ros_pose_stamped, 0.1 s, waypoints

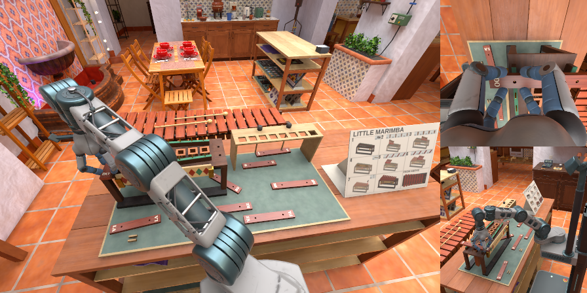R 489 477 246, 0 0 -100, 70 -71 0, 44, tips 0 -31 156, 31 0 157, 0 32 157, -32 0 157. Base. Head -8 43. Camera 22 152 723, 73 -10 -68, -14 -99 0
pose: {position: {x: 0.4888, y: 0.4773, z: 0.2461}, orientation: {x: -0.925, y: -0.381, z: 0.001, w: 0.000}}
gripper: {position: 0.0437}
thumb: {thumb_x: 0.0000, thumb_y: -0.0306, thumb_z: 0.1565}
index: {index_x: 0.0309, index_y: 0.0000, index_z: 0.1568}
middle: {middle_x: 0.0000, middle_y: 0.0321, middle_z: 0.1567}
ring: {ring_x: -0.0323, ring_y: 0.0000, ring_z: 0.1570}
base: {forward: 0.0000, left: 0.0000, turn_left: 0.000}
head: {pan: -0.138, tilt: 0.749}

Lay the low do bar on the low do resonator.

pose: {position: {x: 0.4891, y: 0.4775, z: 0.2412}, orientation: {x: -0.922, y: -0.387, z: 0.002, w: -0.001}}
gripper: {position: 0.0227}
thumb: {thumb_x: 0.0000, thumb_y: -0.0256, thumb_z: 0.1550}
index: {index_x: 0.0239, index_y: 0.0000, index_z: 0.1538}
middle: {middle_x: 0.0000, middle_y: 0.0241, middle_z: 0.1537}
ring: {ring_x: -0.0243, ring_y: 0.0000, ring_z: 0.1540}
base: {forward: 0.0001, left: 0.0000, turn_left: 0.000}
head: {pan: -0.147, tilt: 0.747}
